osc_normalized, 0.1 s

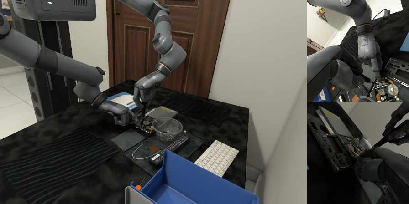R 421 4 512, 30 2 -95, 82 50 27, 0, tips 35 77 94, 30 110 121, 6 40 65, -13 37 60. L 486 52 632, 3 -7 -100, 46 89 -5, 8, tips 16 -34 123, 24 -57 124, 6 -59 124, -14 -43 56. Base. Camera 883 -468 960, -50 74 -44, 81 59 7

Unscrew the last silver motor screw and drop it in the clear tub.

[-0.006, 0.001, 0.001, 0.000, 0.000, 0.000, 1.00, 0.000, 0.000, 0.000, 0.000, 0.000, 0.000, 0.000, 0.000, 0.000, 0.000, 0.000, 0.000, -0.025, 0.042, -0.012, 0.000, 0.000, 0.000, 1.00, 0.000, 0.000, 0.000, 0.000, 0.000, 0.000, 0.000, 0.000, 0.000, 0.000, 0.000, 0.000, 0.000, 0.000, 0.000]
